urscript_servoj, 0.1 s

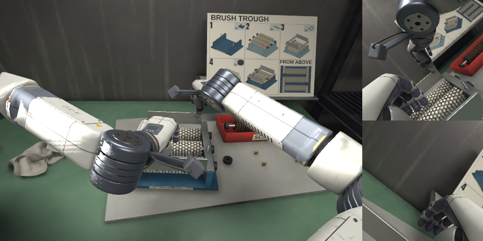R joints 102 54 -93 101 60 -48 47, 672 -216 159, 36 9 -93, 90 22 37, 39, tips 15 20 124, 21 74 125, 4 74 125, -13 75 122, -28 76 110. L joints 106 -5 -90 109 43 -101 104, 463 -168 159, 44 -9 -89, -89 10 -45, 40, tips 15 -19 124, 21 -74 125, 4 -74 125, -12 -75 122, -27 -76 109. Torso joints 573. Base. Camera 77 -231 507, 82 9 -56, 13 -99 4
servoj([1.7841, 0.9509, -1.6226, 1.7641, 1.0432, -0.8451, 0.8152]) # right
rq_move(150) # right
set_thumb([0.015, 0.020, 0.124]) # right
set_index([0.021, 0.074, 0.125]) # right
set_middle([0.004, 0.074, 0.125]) # right
set_ring([-0.013, 0.075, 0.122]) # right
set_little([-0.028, 0.076, 0.110]) # right
servoj([1.8449, -0.0909, -1.5667, 1.8981, 0.7451, -1.7566, 1.8225]) # left
rq_move(150) # left
set_thumb([0.015, -0.019, 0.124]) # left
set_index([0.021, -0.074, 0.125]) # left
set_middle([0.004, -0.074, 0.125]) # left
set_ring([-0.012, -0.075, 0.122]) # left
set_little([-0.027, -0.076, 0.109]) # left
set_torso([0.573])
set_base([0.000, 0.000, 0.0000])

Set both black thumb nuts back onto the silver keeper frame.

servoj([1.8389, 1.0336, -1.6276, 1.7252, 1.3627, -0.8996, 0.4801]) # right
rq_move(151) # right
set_thumb([0.015, 0.019, 0.124]) # right
set_ring([-0.012, 0.075, 0.122]) # right
servoj([1.8882, 0.0055, -1.5468, 1.8951, 0.8471, -1.6863, 1.7612]) # left
set_ring([-0.013, -0.075, 0.122]) # left
set_base([0.000, 0.000, -0.0001])
